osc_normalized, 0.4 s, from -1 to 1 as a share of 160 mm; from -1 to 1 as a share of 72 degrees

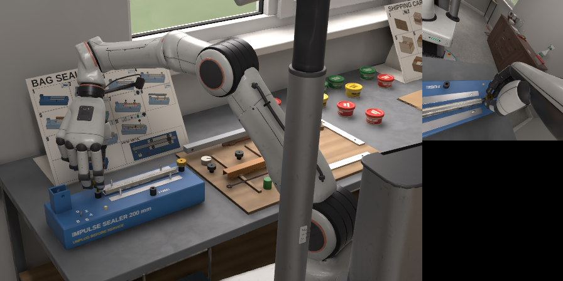R 528 326 115, 0 0 -100, -86 51 0, 13, tips 21 48 176, 34 83 178, 9 83 178, -14 61 79, -31 59 72. Base. Camera -729 631 887, 80 -39 -47, -43 -90 1

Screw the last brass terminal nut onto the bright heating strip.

[-0.001, 0.004, -0.016, 0.000, 0.000, 0.000, 0.99, 0.000, 0.000, 0.000, 0.000, 0.000, 0.000, 0.000, 0.000, 0.000, 0.000, 0.000, 0.000, 0.000, 0.000, 0.000, 0.000, 0.000, 0.000]
